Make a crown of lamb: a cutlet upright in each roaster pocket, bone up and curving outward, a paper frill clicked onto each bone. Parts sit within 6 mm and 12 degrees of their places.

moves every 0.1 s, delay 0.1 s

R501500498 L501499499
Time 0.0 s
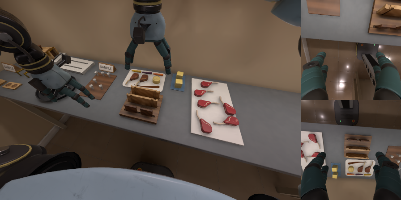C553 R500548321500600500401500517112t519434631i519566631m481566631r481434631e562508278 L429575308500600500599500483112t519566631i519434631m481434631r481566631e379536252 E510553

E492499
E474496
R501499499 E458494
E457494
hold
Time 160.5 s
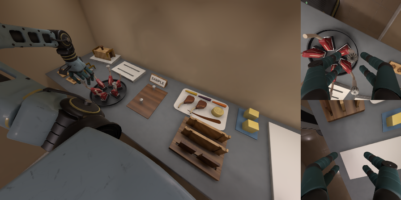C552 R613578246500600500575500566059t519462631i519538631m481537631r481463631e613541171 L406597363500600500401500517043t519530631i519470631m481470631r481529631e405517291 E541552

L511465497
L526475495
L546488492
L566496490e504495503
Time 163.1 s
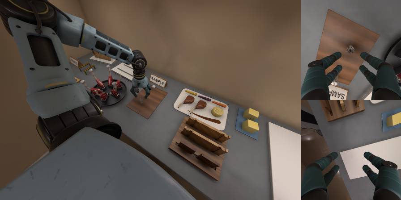C552 R612578246500600500575500566059t519462631i519538631m481537631r481463631e613541171 L488615352500600500401500517043t519530631i519470631m481470631r481529631e430518324 E541552

L500523501t500495500i500505500m500505500r500495500
L499527501t500495500i500505500m500505500r500495500
L499525500t500495500i500505500m500505500r500495500
L499519499t500495500i500505500m500505500r500495500
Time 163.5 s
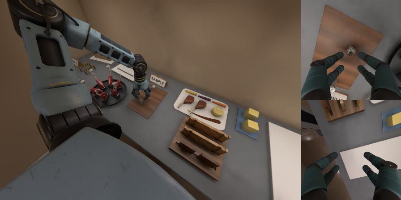C552 R612579246500600500575500566059t519462631i519538631m481537631r481463631e613541171 L488622353500600499401500516031t519523631i519476631m481476631r481524631e433520327 E541552

L499511498t500495500i500505500m500505500r500495500
Lt500495500i500505500m500505500r500495500
Lt500495500i500505500m500505500r500495500
Lt500495500i500505500m500505500r500495500
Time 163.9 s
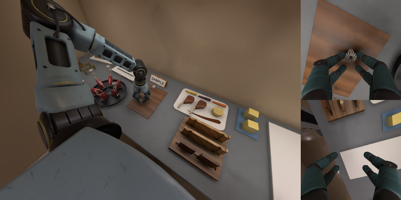C552 R612578246500600500575500566059t519462631i519538631m481537631r481463631e613541171 L488627353500600499401500516019t519517631i519482631m481482631r481518631e434522329 E541552

Lt500495500i500505500m500505500r500495500
Lt500495500i500505500m500505500r500495500
Lt500501500i500500499m500505500r500495500
Li500500499m500505500r500495500
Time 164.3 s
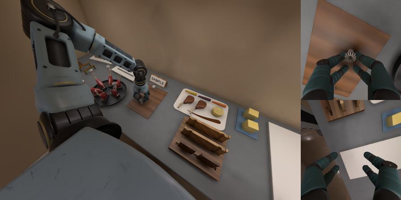C552 R612578246500600500575500566059t519462631i519538631m481537631r481463631e613541171 L488627353500600499401500516011t519513631i519485632m481487631r481513631e434522329 E541552

Lt500501499m500505500r500495500
Lm500505500r500495500
L500495500t500498499i500502499m500502499r500499499
L500486500t500495498i500507497m500506496r500495497
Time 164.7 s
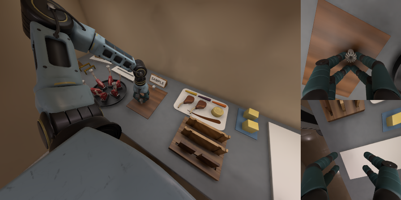C552 R612579246500600500575500566059t519462631i519538631m481537631r481463631e613541171 L488627353500600499401500516013t519514631i519485631m481493631r481507631e434522329 E541552

L499469500i500508498
L498449500t500497499i500505498m500504498r500496498
L492431505i500505499
L482419515t500496499i500506498m500505498r500495498
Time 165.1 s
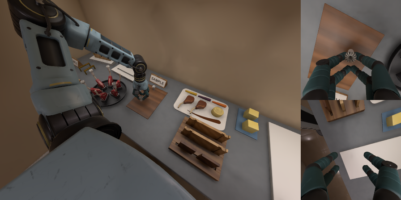C552 R612579246500600500575500566059t519462631i519538631m481537631r481463631e613541171 L488618353500600500401500516010t519513630i519486631m481494630r481507630e431519326 E541552

L468420529t500495499i500507498m500506498
L454429543i500508497m500507497r500493497
L443448553t500494498i500509497m500508497
L437468559500501501500
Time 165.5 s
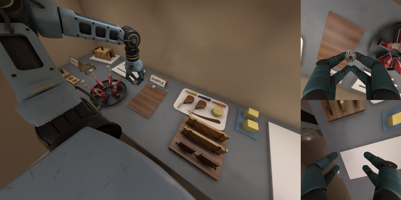C552 R612579246500600500575500566059t519462631i519538631m481537631r481463631e613541171 L479593361501600500401501516010t519512631i519486631m481494630r481506630e421515316 E541552

L438484557i500510497r500492497
L445494550501500501500
L458500538
L474506525
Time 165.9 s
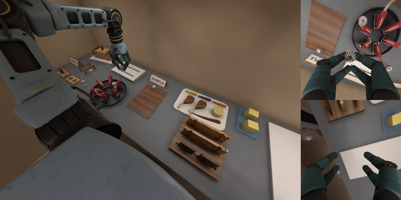C552 R613578246500600500575500566059t519462631i519538631m481537631r481463631e613541171 L460584380501600499401501517009t519512631i519487631m481494630r481506630e419519316 E541552

L487509515
L495510508
L498507503
hold
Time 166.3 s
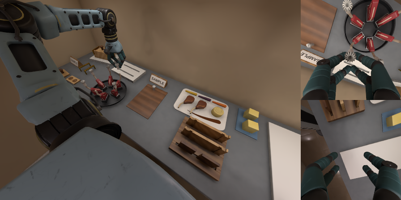C552 R613578246500600500575500566059t519462631i519538631m481537631r481463631e613541171 L453587387501600499401501516009t519512631i519487631m481494630r481506630e419522319 E541552

L499501499
hold
hold
L500505497
L500511496
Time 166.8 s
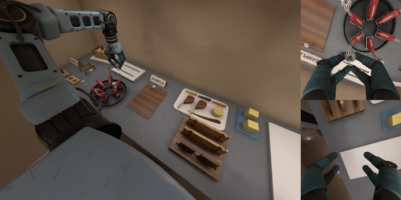C552 R613578246500600500575500566059t519462631i519538631m481537631r481463631e613541171 L453588388500600500401500516009t519512631i519487631m481494630r481506630e420522319 E541552

L500515496
L500515497
L500512498
L499510498
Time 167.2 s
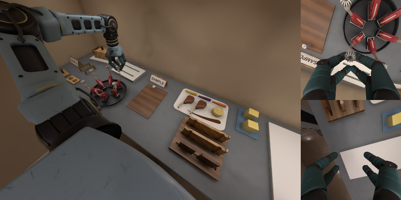C552 R613578246500600500575500566059t519462631i519538631m481537631r481463631e613541171 L453592387500600500401500516009t519512631i519487631m481494630r481506630e419523319 E541552

L499507499
L499505499
L500504499
L500504499
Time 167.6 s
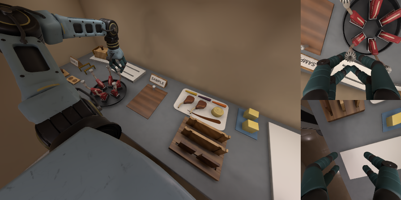C552 R613578246500600500575500566059t519462631i519538631m481537631r481463631e613541171 L453595387500600500401500516009t519512631i519487631m481494630r481506630e419524320 E541552

hold
hold
hold
hold
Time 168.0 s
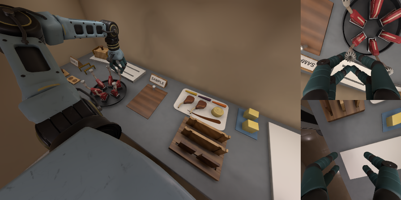C552 R613578246500600500575500566059t519462631i519538631m481537631r481463631e613541171 L453597387500600500401500516009t519512631i519487631m481494630r481506630e419525320 E541552

L500502498t500492497i500513494m500512494r500489494
L500506498i500514494r500488494
L500509498t500491497i500515494m500513494
L500509499i500514494r500488494
L499509499
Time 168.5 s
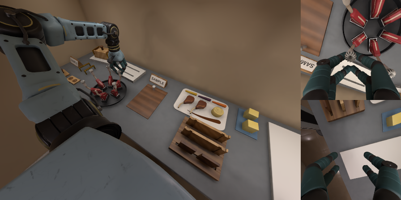C552 R613578246500600500575500566059t519462631i519538631m481537631r481463631e613541171 L453599387500600500401500516008t519512631i519487631m481495630r481506630e419525320 E541552

L499507499
L499505499
hold
L499500499
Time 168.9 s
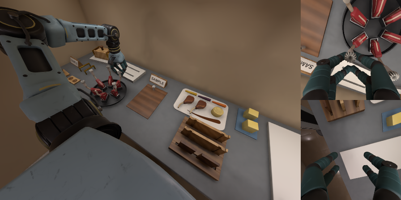C552 R612579246500600500575500566059t519462631i519538631m481537631r481463631e613541171 L453600387500600500401500516008t519511631i519487631m481495630r481506630e418526321 E541552

L498496499
L498492499
L499489499
hold
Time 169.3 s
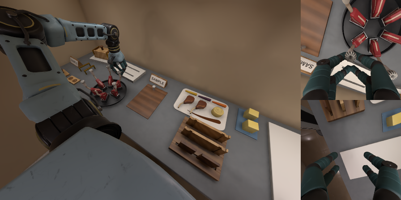C552 R613578246500600500575500566059t519462631i519538631m481537631r481463631e613541171 L453599387500600500401500516008t519512631i519487631m481495630r481506630e419526320 E541552

L500494498
hold
hold
hold
L500504499
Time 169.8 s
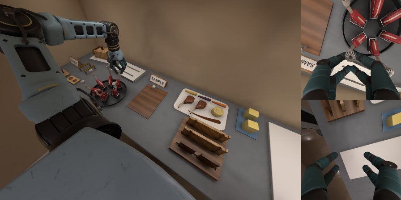C552 R613578246500600500575500566059t519462631i519538631m481537631r481463631e613541171 L453597387500600500401500516008t519511631i519487631m481495630r481506630e419525320 E541552

L500508499
L500509498
hold
hold
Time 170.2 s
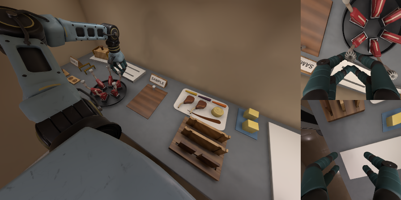C552 R613578246500600500575500566059t519462631i519538631m481537631r481463631e613541171 L453600387500600500401500516008t519511631i519487631m481495630r481506630e419526320 E541552

hold
L499500499
hold
Lt500495498i500507497m500506497r500494497
Lt500500499i500499500m500499500r500499500
Lt500502500i500498500m500498500r500502500
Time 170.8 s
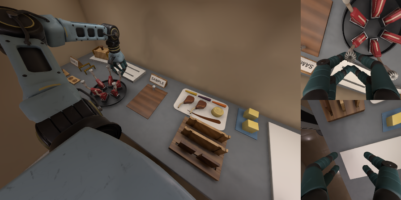C552 R613578246500600500575500566059t519462631i519538631m481537631r481463631e613541171 L453600387500600500401500516009t519511631i519487631m481495630r481506630e419526321 E541552

Lt500505500i500497500m500496500r500504500
Lt500511500i500491500m500487500r500513500
Lt500518500i500482499m500479500r500521500
Lt500513500i500487500
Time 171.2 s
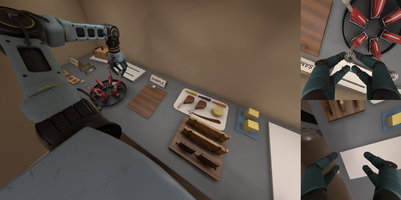C552 R613578246500600500575500566059t519462631i519538631m481537631r481463631e613541171 L453600387500600500401500516019t519517631i519482631m481489631r481511630e419526321 E541552

Li500494500r500512500
Lt500501500m500495500
hold
L500494499
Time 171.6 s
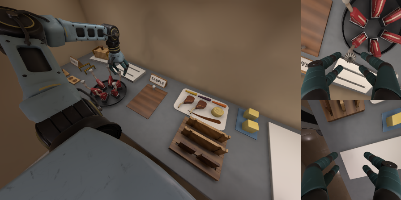C552 R613578246500600500575500566059t519462631i519538631m481537631r481463631e613541171 L453600387500600500401500516043t519530631i519470631m481472631r481528631e419526321 E541552

L500486499
L500474499500501500500e500495496
L501464498500502500500
L509465496500508500500
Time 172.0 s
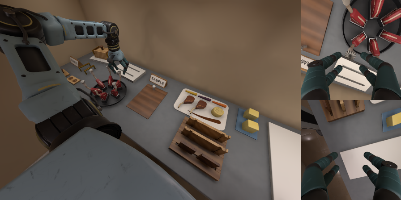C552 R613578246500600500575500566059t519462631i519538631m481537631r481463631e613541171 L453596387500600500401500516043t519530631i519471631m481471631r481529631e419525320 E541552

L523475494500519500500
L541488491500533500500
L558496488500547500500
L570499486500557500500
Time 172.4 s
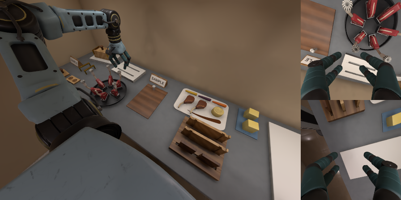C552 R613578246500600500575500566059t519462631i519538631m481537631r481463631e613541171 L459587386500600500406500534043t519530631i519471631m481471631r481529631e421522320 E541552

L577499484500563500500
L579500484500565499500
L580502483500565499500
L576513484500562498500
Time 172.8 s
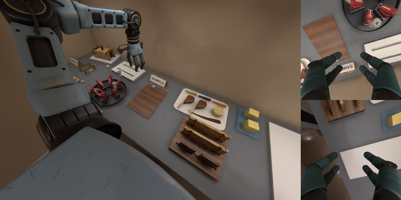C552 R612578246500600500575500566059t519462631i519538631m481537631r481463631e613541171 L483586381499600500449499586043t519530631i519471631m481471631r481529631e432519326 E541552

L569530486500556498500
L554549488500544498500
L535564492500530499500
L518565495500516499500
